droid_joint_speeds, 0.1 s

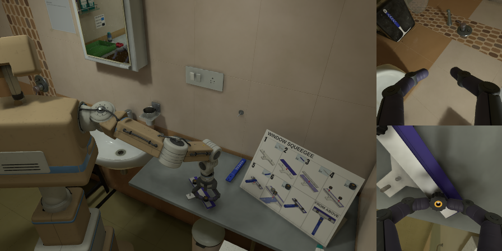R joints 115 124 -133 72 -66 -6 147, 11 -676 20, -1 0 -100, -27 -96 0, 22, tips 0 -21 129, 0 18 130. L joints 19 46 -37 139 7 -85 -103, 452 286 271, 86 9 -51, 42 46 78, 35, tips 0 26 146, 0 -25 146. Torso joints 607. Base. Camera -891 -566 1076, 82 -3 -57, -4 -100 -1

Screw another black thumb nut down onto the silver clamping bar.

[-0.39, -0.14, -0.08, 0.16, 0.34, 0.28, -1.68, 0.74, 0.000, -0.033, 0.006, 0.000, 0.042, 0.001, -0.01, 0.00, 0.01, 0.00, 0.03, 0.00, -0.03, 0.72, 0.000, 0.000, 0.000, 0.000, 0.000, 0.000, -0.002, 0.000, 0.000, 0.00]
